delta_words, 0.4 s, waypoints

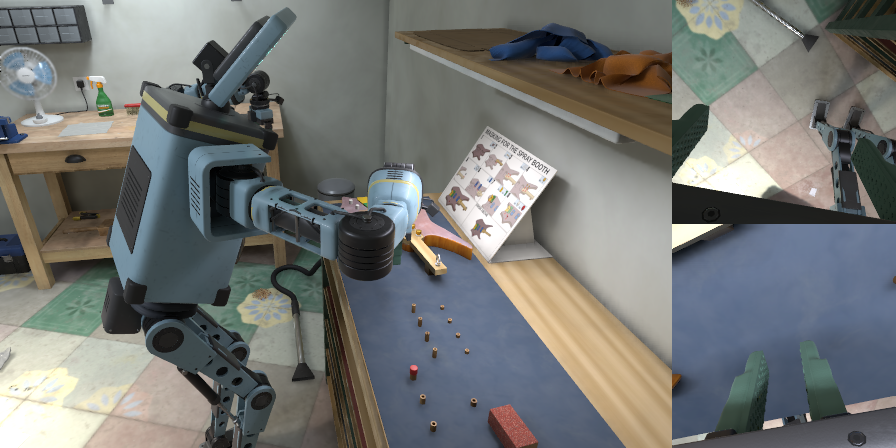R 136 614 1004, 0 100 1, 11 1 -99, 26. L -270 521 1661, 1 100 0, 49 0 -87, 110. Base. Camera 711, -1 46 89, 100 2 0

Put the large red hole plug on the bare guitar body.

R right 10 near 147 tipaway 0 L right 0
